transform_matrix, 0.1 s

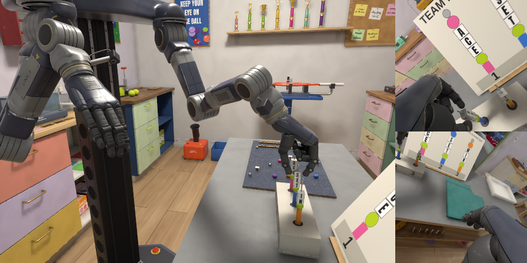R 355 -240 250, 0 0 -100, 100 0 0, 96, tips 15 -12 123, 21 106 124, 4 106 125, -13 107 122, -28 104 102. L 633 90 147, 0 0 -100, -89 -45 0, 12, tips 15 -28 124, 15 -66 125, 6 -44 74, -9 -41 66, -21 -39 59. Base. Camera 826 -493 412, -64 72 -28, 75 66 -2
right matrix: 0.002 1.000 -0.002 0.355 1.000 -0.002 0.001 -0.240 0.001 -0.002 -1.000 0.250; gripper: 0.096; thumb: 0.015 -0.012 0.123; index: 0.021 0.106 0.124; middle: 0.004 0.106 0.125; ring: -0.013 0.107 0.122; little: -0.028 0.104 0.102
left matrix: 0.451 -0.893 0.004 0.633 -0.893 -0.451 0.000 0.090 0.002 -0.004 -1.000 0.147; gripper: 0.012; thumb: 0.015 -0.028 0.124; index: 0.015 -0.066 0.125; middle: 0.006 -0.044 0.074; ring: -0.009 -0.041 0.066; little: -0.021 -0.039 0.059
base: 0.000 0.000 0.000

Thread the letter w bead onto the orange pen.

right matrix: 0.002 1.000 -0.003 0.355 1.000 -0.002 0.002 -0.240 0.002 -0.003 -1.000 0.249
left matrix: 0.451 -0.893 0.004 0.632 -0.893 -0.451 -0.001 0.090 0.002 -0.004 -1.000 0.150; ring: -0.010 -0.041 0.065
